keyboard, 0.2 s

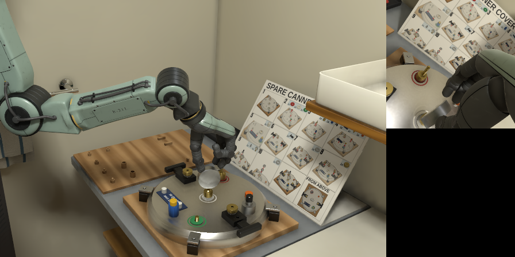R 57 534 973, 1 100 0, 84 0 55, 34, tips 20 29 149, 31 82 150, 8 82 150, -13 49 80. Base. Camera 696, 1 41 91, 100 -3 0

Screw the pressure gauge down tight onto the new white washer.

> d1 w1 q16
